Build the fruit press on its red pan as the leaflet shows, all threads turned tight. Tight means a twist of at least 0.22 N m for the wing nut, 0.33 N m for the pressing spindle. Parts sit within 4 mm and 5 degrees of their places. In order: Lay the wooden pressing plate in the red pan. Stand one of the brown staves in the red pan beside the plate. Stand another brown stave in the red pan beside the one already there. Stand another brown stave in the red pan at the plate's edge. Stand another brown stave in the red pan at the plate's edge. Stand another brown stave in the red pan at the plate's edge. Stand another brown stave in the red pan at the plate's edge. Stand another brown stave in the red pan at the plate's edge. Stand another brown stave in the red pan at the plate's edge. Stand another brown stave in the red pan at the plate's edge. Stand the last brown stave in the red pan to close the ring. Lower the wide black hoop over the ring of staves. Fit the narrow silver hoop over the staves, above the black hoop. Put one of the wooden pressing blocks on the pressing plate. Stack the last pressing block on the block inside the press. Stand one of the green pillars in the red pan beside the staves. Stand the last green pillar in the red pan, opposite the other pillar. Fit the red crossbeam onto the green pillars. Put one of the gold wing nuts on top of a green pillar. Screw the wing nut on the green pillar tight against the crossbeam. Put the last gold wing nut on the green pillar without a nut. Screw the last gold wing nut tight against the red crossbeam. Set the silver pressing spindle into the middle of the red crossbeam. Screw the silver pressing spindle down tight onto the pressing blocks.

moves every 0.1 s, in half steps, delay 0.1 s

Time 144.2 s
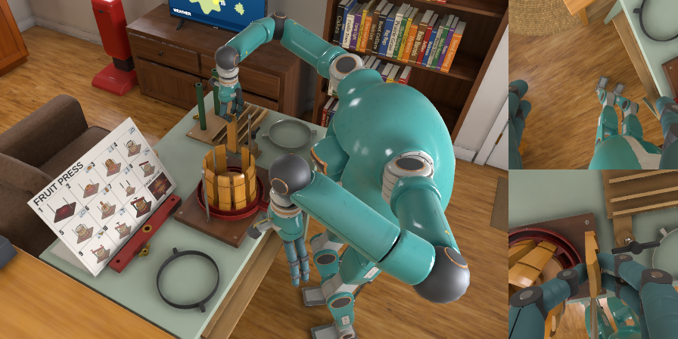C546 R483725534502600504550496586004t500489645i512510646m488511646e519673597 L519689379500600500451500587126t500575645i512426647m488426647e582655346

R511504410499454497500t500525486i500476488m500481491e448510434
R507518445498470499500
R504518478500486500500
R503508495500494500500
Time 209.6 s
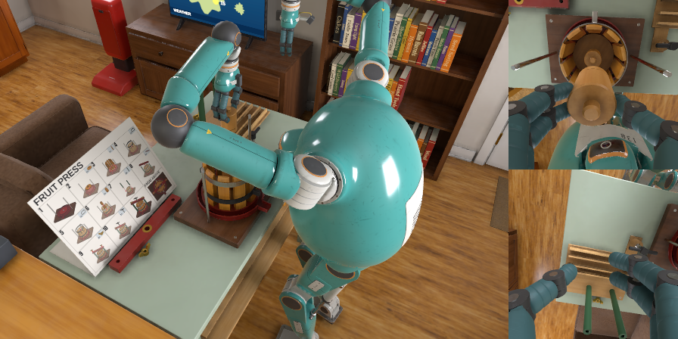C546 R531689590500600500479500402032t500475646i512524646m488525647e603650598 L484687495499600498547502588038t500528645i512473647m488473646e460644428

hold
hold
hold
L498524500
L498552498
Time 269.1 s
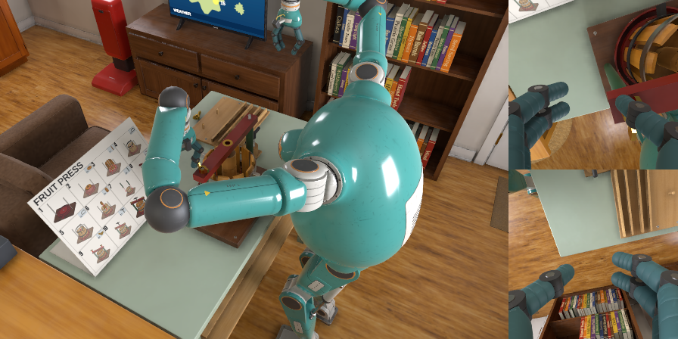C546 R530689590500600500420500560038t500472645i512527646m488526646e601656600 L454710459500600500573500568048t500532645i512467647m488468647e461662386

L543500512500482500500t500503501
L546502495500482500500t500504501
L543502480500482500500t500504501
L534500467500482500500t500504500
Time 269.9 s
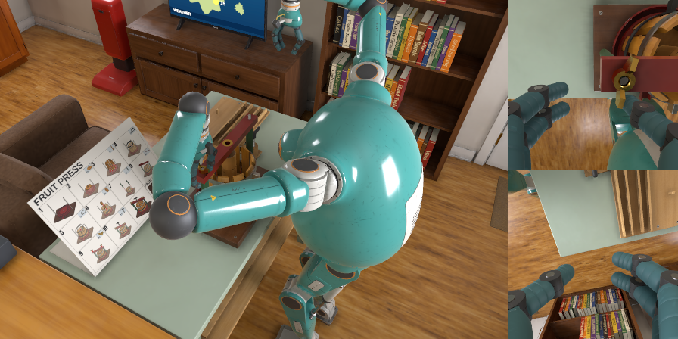C546 R530689590500600500420500560038t500472645i512527646m488526646e601655600 L467710453500600500550500587054t500538646i512467647m488468647e465660380

L463500487500482500500t500496500
L462500503500482500500t500495499
L466500523500482500500t500495499
L478500535500482500500t500498500
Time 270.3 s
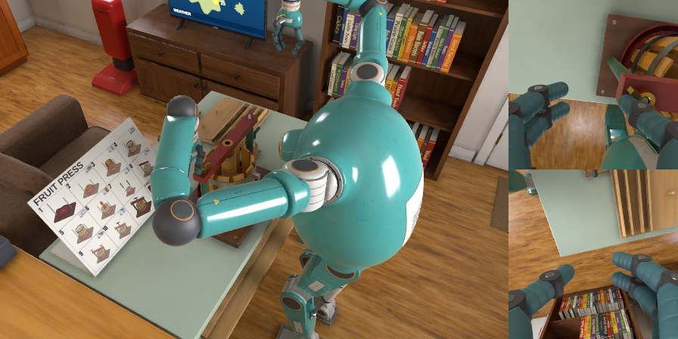C546 R530689590500600500420500560038t500472645i512527646m488526646e601655600 L460710451500600500538500593050t500534645i512467647m488468647e467660377

L498500541500482500500
L516500540500480500500t500502500e481494540
L530502531500480500500t500504500
L541502521500482500500
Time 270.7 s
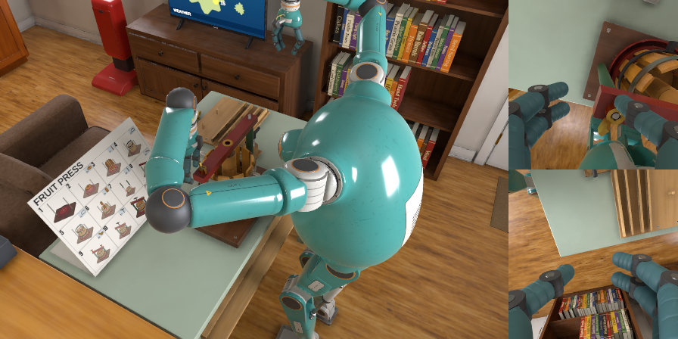C546 R530689590500600500420500560038t500472645i512527646m488526646e601655600 L460710459500600500524500597047t500531645i512467647m488468647e462661384

L538502509500486500500t500504501
L529500501500486500500t500504501
L518500499500468500500
L510500500500452500500
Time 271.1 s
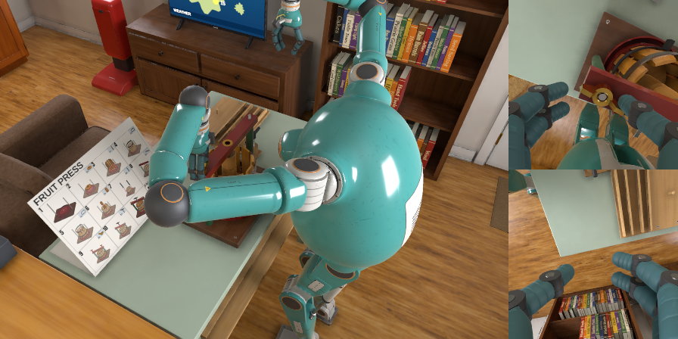C546 R530689590500600500420500560038t500472645i512527646m488526646e601655600 L467710461500600500510500599051t500535646i512467647m488468647e461660387

L504500501500464500500
Lt500499500
Lt500498500
hold
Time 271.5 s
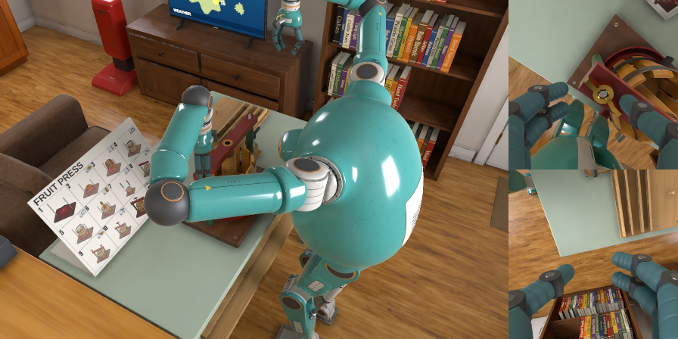C546 R530689590500600500420500560038t500472645i512527646m488526646e601655600 L468711461500600499490501599051t500535646i512467647m488468647e461659387

L500500500500498500500t500496500i500504500m500504500
L500500502500486500500t500488500i500512500m500512500
L501500506502474500500t500487500i500512500m500512500
L501500506502480500500t500497499i500501500m500501500
L501500504500492500500t500495498i500501499m500502499
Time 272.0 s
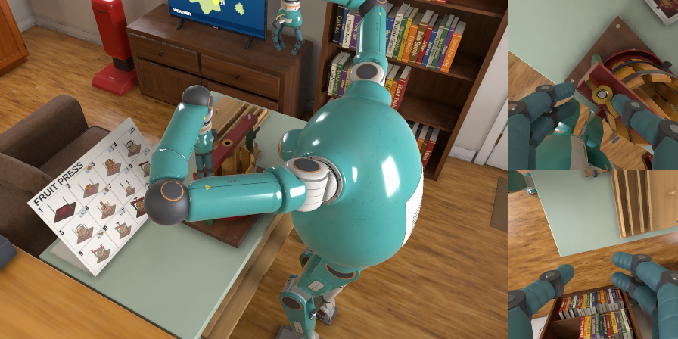C546 R530689590500600500420500560038t500472645i512527646m488526646e601655600 L468710461500600500480500598033t500526646i512476647m488476647e461659388

L499500504t500486494i500508497m500508497
L499500504500498500500t500472488i500522492m500522492
L499500504500496500500t500474488i500521493m500520492
L500498502t500479490i500515495m500515494
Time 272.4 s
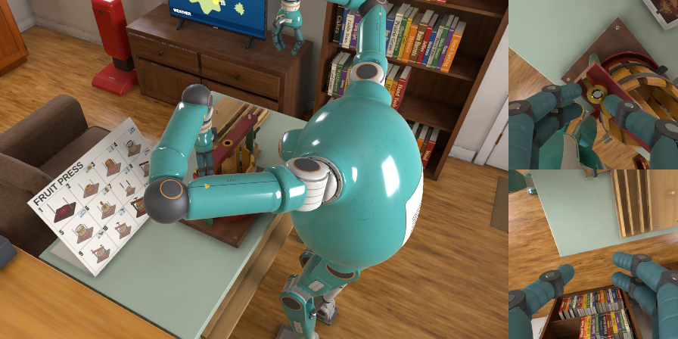C546 R530689590500600500420500560038t500472645i512527646m488526646e601655600 L468711463500600500475500597014t500516642i512484643m488486644e461659389

L500498502500498500500t500510505i500492505m500488506
L500498502500504500500t500512506i500490506m500483508
L500500500500534500500t500514506i500490505m500483507
L500500498500566500500t500505502i500497501m500494502e502500498
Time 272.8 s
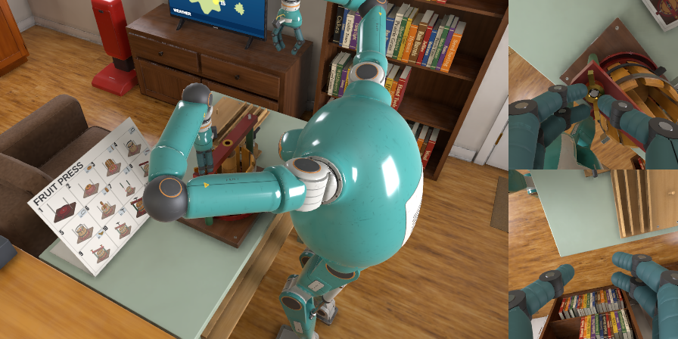C546 R530689590500600500420500560038t500472645i512527646m488526646e601655600 L468710463500600500475500597015t500517644i512483646m488486645e460659390

L499500496500580500500t500500499
L499500496500584500500t500498499m500502499
L497502496498584500500t500498499i500501499
L497500496498584502500
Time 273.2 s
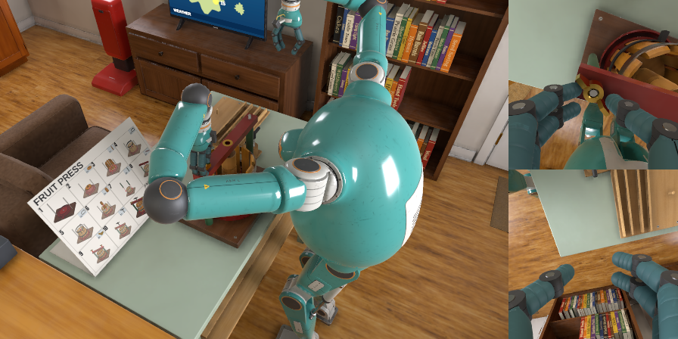C546 R530689590500600500420500560038t500472645i512527646m488526646e601655600 L468710463500600500530500595024t500521646i512480647m488480647e460660389

L497500496500586502500
L495500497500586500500e499508496
L496500499500586500500
L496500499500580502500t500498499i500502499
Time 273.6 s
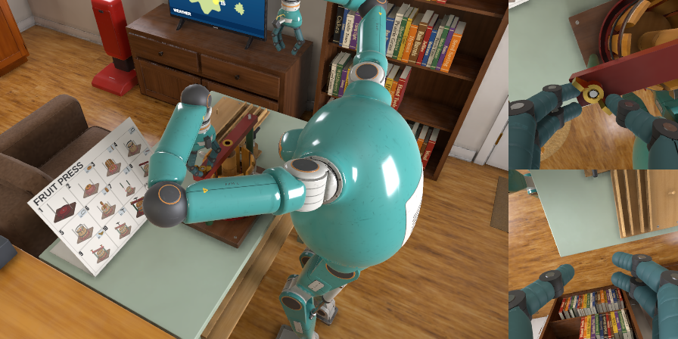C546 R530689590500600500420500560038t500472645i512527646m488526646e601655600 L467710462500600500581500559024t500522646i512480647m488481647e460663389

L498500498500550502500t500497499
L498500500500518500500i500503499
hold
Lt500497499
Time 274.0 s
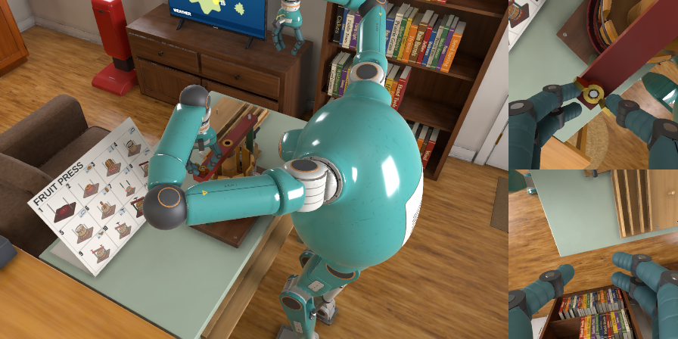C546 R530689590500600500420500560038t500472645i512527646m488526646e601656600 L467711462500600500597500525024t500521646i512480647m488481647e459664389

hold
L500500500500510500500
L498500500498524500500t500497500i500503500
L498500500498534500500
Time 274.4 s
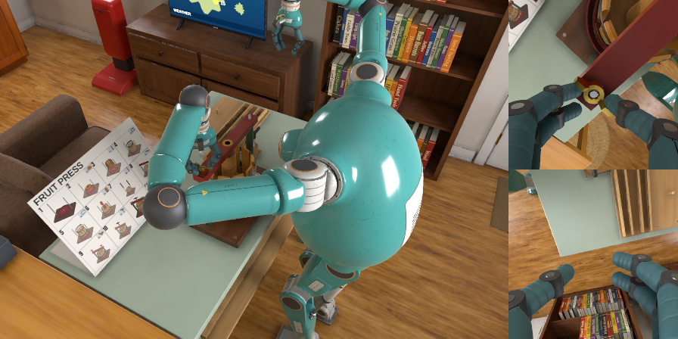C546 R530689590500600500420500560038t500472645i512527646m488526646e601656600 L467711462500600500597500524023t500521645i512481646m488481647e459664389

L498500500500538500500e502498498
L498500500500538500500
L498500500500536502500t500497499i500503499
L498500500500536500500
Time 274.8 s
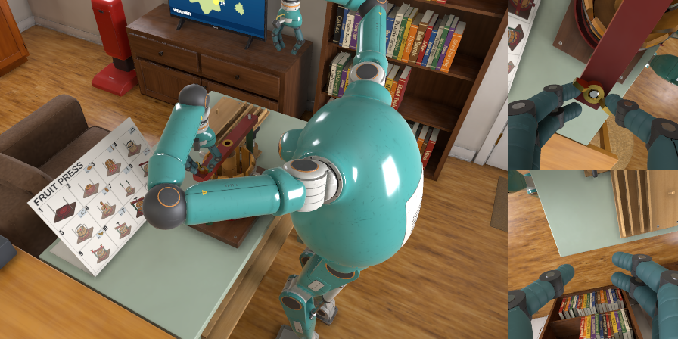C546 R530689590500600500420500560038t500472645i512527646m488526646e601655600 L466710462500600500600500498023t500521646i512480647m488481647e459664389

L498500500500538500500i500504498
L498500500500532500500
L498500500500522500500t500496498i500505498
R500500500 L500500500500498500500t500495498
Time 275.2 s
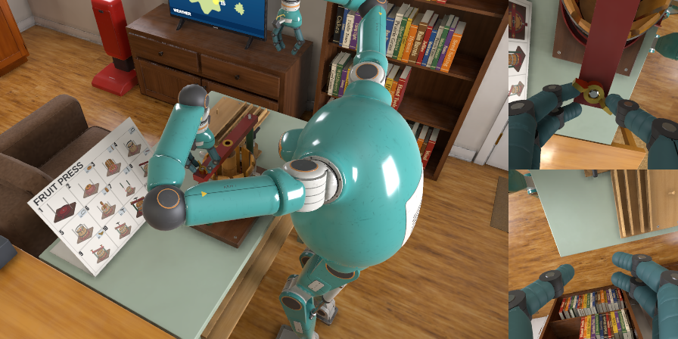C546 R530689590500600500420500560038t500472645i512527646m488526646e601655600 L466710462500600500595500470024t500521646i512479647m488481647e459666389

hold
Li500506498
hold
hold
L500498500500480500500t500498499i500503499m500497500
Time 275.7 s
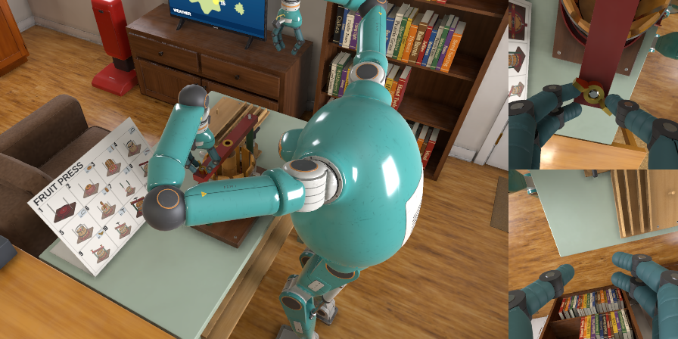C546 R530689590500600500420500560038t500472645i512527646m488526646e601655600 L466711462500600500596500472024t500521645i512480647m488481647e459666389

L500498500500462500500t500501499i500500499m500495500
L500498500500472500500i500499499
Lt500503500i500496500
Lt500503501i500496501
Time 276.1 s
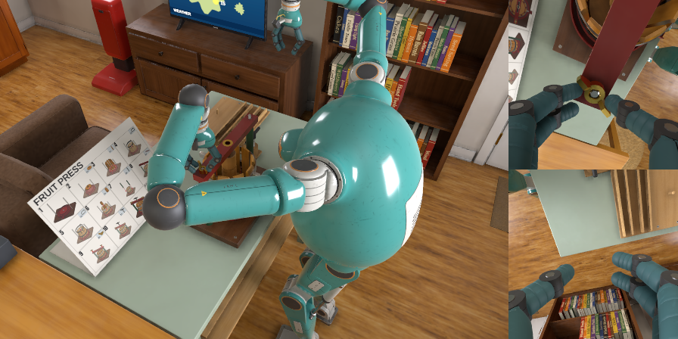C546 R530689590500600500420500560038t500472645i512527646m488526646e601655600 L466710462500600500599500489025t500521645i512481646m488477647e459665389

Lt500503501i500496501
R501502504500502500500t500497500i500503500m500504500 L500496500
R500512520500516500500 L500478500
R500526541500532500500 L497458494500496500500
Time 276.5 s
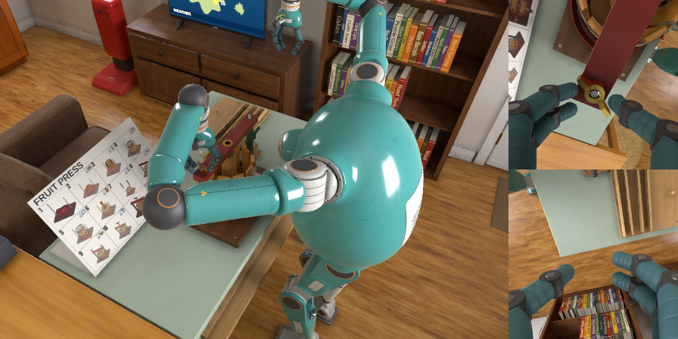C546 R530689590500600500420500561039t500471645i512528647m488527646e601655600 L466710462500600500599500490031t500524646i512477646m488476647e459665389

R499550561500548500500 L484444470502478500500
R500572573502560498500 L467440443500460500500
R500582577502564498500 L455448423500450500500
R498584578502564500500 L449456414500446500500
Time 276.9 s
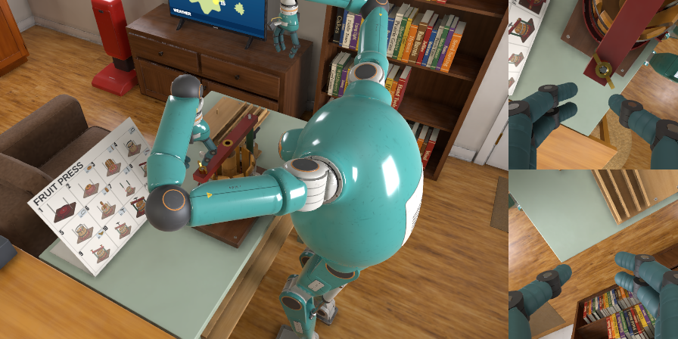C546 R530699602501600500446500584044t500469645i512530647m488530646e603658601 L462699455500600500600500506032t500525646i512476646m488476647e463660384

R499584580502566500500 L446460408500446500500e551480437
R501582579502566500500 L449464414500450500500e547480448
R498584578502566500500 L461480432500460500500
R498584578504566501500 L473496454500472500500
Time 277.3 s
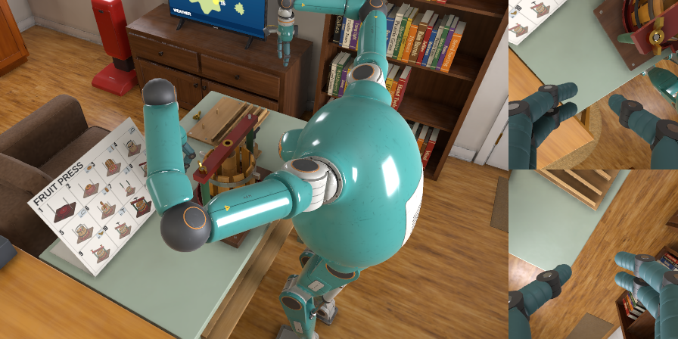C546 R530718620502600500493500600044t500469645i512530647m488530646e602662602 L451690436500600501590500544032t500525646i512476646m488476647e474656370

R499584580504566499500 L483502477498486500500
R499582580502566500500 L495500493498496500500
R498584578502564502500e461534509
R500586577504566501500
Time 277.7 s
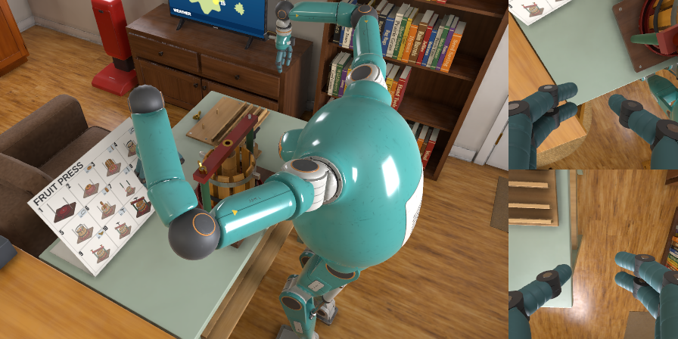C546 R530737637503600500542499591044t500469645i512530647m488530646e596670604 L447689430500600500583500556032t500525646i512476646m488476647e477656366

R498584576504566499500
R499582569504562499500
R498570553504550501500
R498550533502534502500
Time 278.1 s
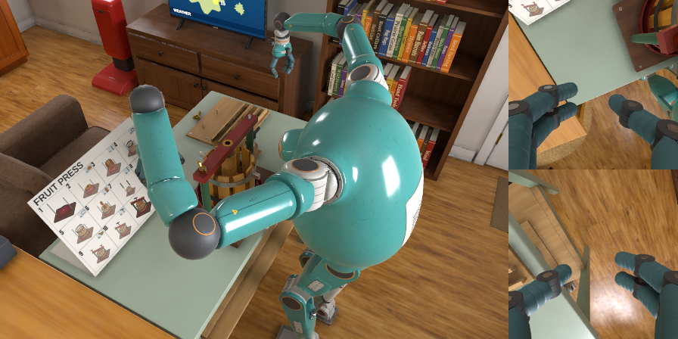C546 R530755653504600501580496560044t500469645i512530647m488530646e584680606 L447689430500600500583500556032t500525646i512476646m488476647e477656366

R499526514502518500500
hold
R500500500
hold
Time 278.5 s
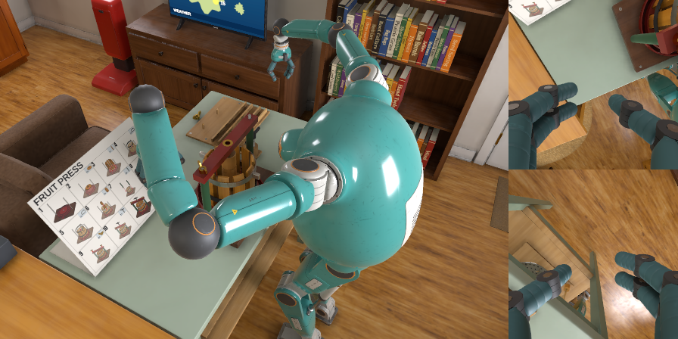C546 R530762658504600502589496546044t500469645i512530647m488530646e579685605 L447689430500600500583500556032t500525646i512476646m488476647e477656366

B500500501
B498496508
B495490522
B493483538
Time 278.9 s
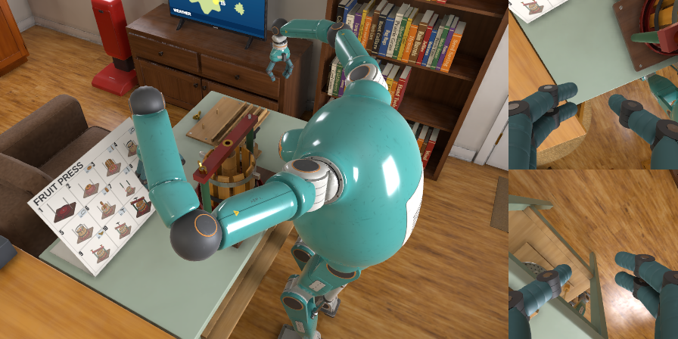C546 R527762658504600502588495548044t500469645i512530647m488530646e579685606 L448690428500600500582500557032t500525646i512476646m488476647e478656366

R502502502 B490477552
B488471562
B487469567
B487468569
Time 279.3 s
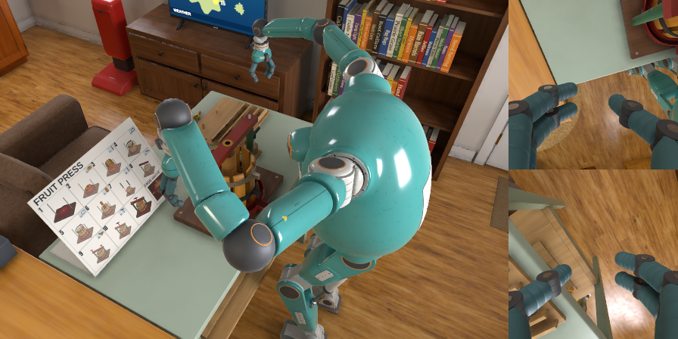C546 R506762656503600503579496561044t500469645i512530647m488530646e566685612 L466689417500600500572500570032t500525646i512476646m488476647e502656361

B488469569
B489472563
B490476553
B492482540
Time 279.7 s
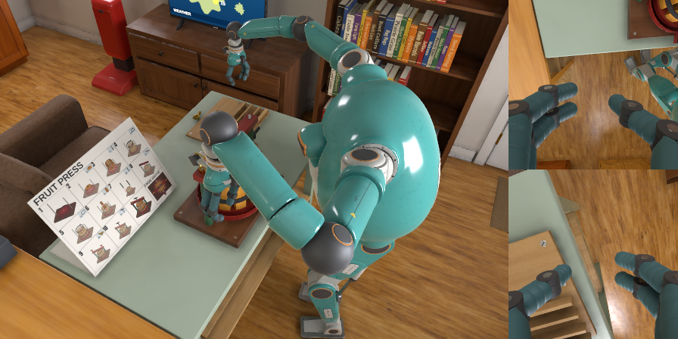C546 R483762651503600503567496575044t500469645i512530647m488530646e547685619 L486689408500600500558500582032t500525646i512476646m488476647e536656359

B495489526
B498495512
B497497510
B492493521
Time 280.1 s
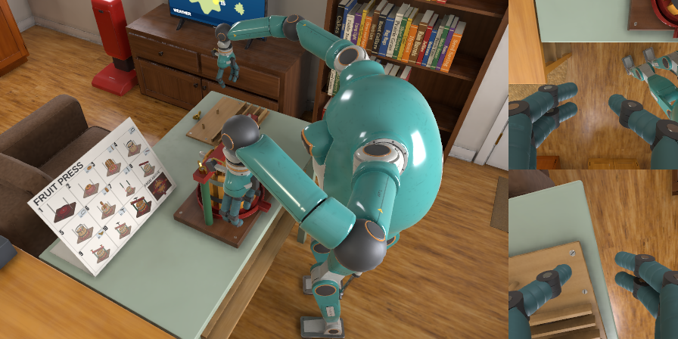C546 R471763646503600504560496580044t500469645i512530647m488530646e539685620 L497689405500600500550500586032t500525646i512476646m488476647e551656361

B485487537
B480482551
B476478562
B474476568
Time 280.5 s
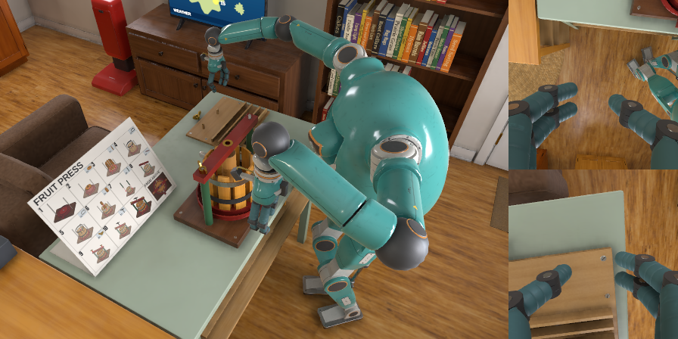C546 R460762636502600504549496587044t500469645i512530647m488530646e532685620 L515689400500600500539500592032t500525646i512476646m488476647e570656362

B474476569
B476477567
B478479560
B481482550
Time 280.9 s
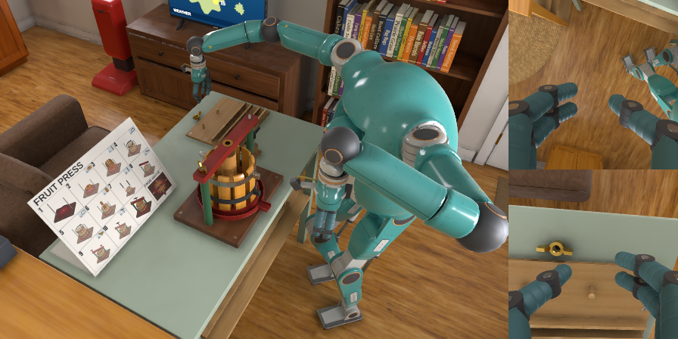C546 R445762617501600504530496595044t500469645i512530647m488530646e518685616 L547689397500600500520500598032t500525646i512476646m488476647e608656372

B486487537
B492493522
hold
hold
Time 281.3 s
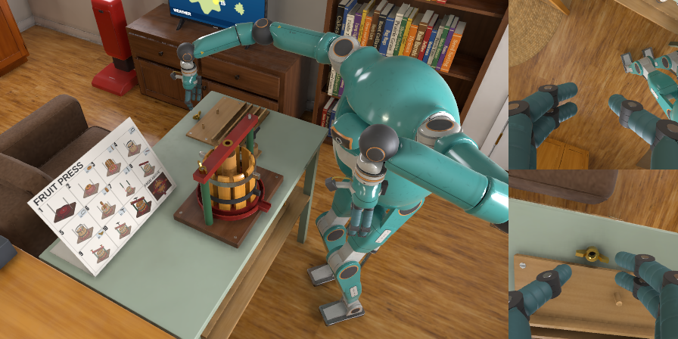C546 R438762608501600504521496598044t500469645i512530647m488530646e510685612 L562689399500600500510500600032t500525646i512476646m488476647e629656381

hold
hold
hold
hold
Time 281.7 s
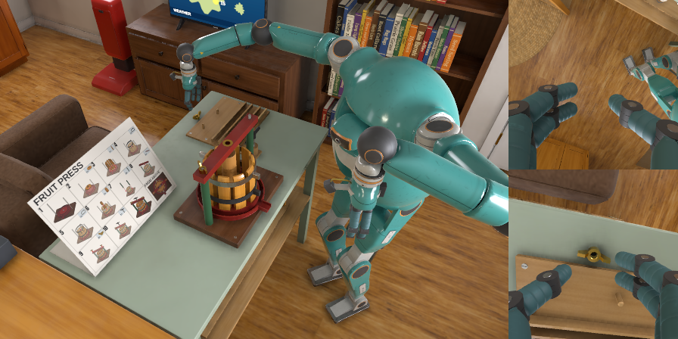C546 R438762607501600504521496598044t500469645i512530647m488530646e510685612 L561689398500600500510500599032t500525646i512476646m488476647e628656381

hold
R503516500
R504530501
R506534499
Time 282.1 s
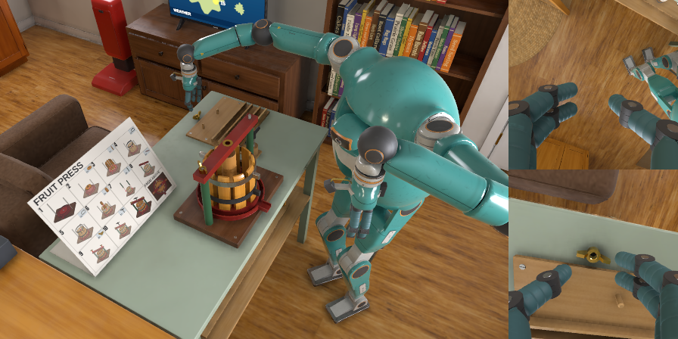C546 R439765608501600504521496598044t500469645i512530647m488530646e510686612 L561689398500600500510500599032t500525646i512476646m488476647e629656381

R504530498
R503520500
R500506500
hold
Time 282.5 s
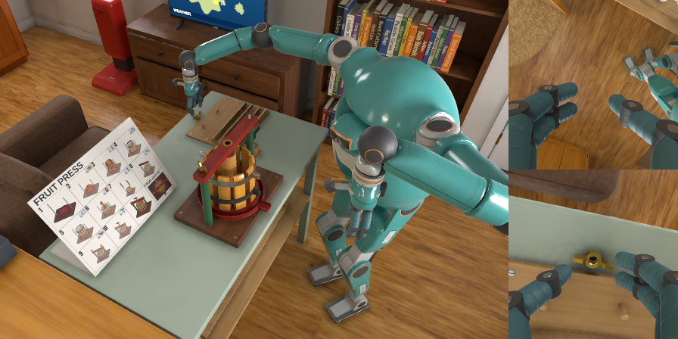C546 R439770608501600504521496598044t500469645i512530647m488530646e510689612 L561689398500600500510500599032t500525646i512476646m488476647e629656381

hold
R511504506497502500500
R521510512493502502500
R521518512
R514522509496500502500
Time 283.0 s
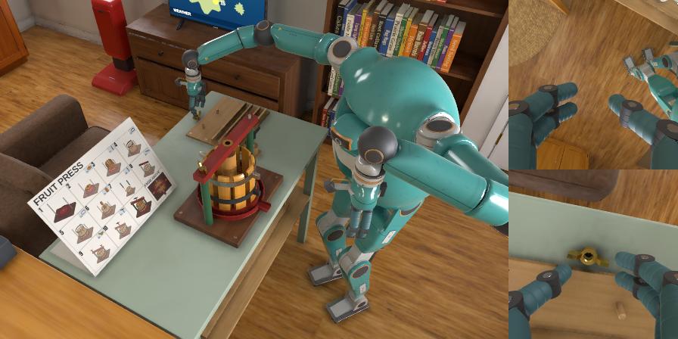C546 R442771609500600501522499598044t500469645i512530647m488530646e512688615 L561689398500600500510500599032t500525646i512476646m488476647e629656381

R506526502
R500524500
R493516499
R487504500
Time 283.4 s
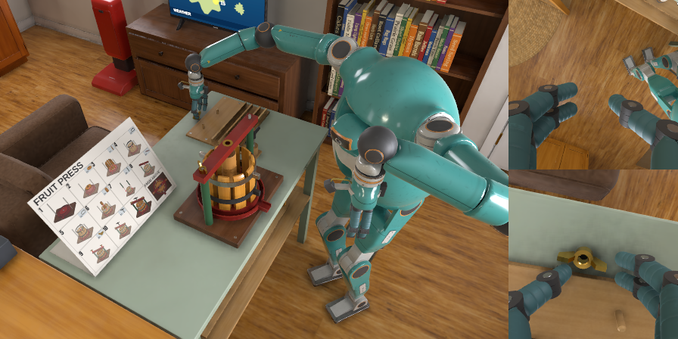C546 R443777610500600500522500598044t500469645i512530647m488530646e514690616 L561689398500600500510500599032t500525646i512476646m488476647e629656381

R484498500
R485500503
R485502506
R485500509
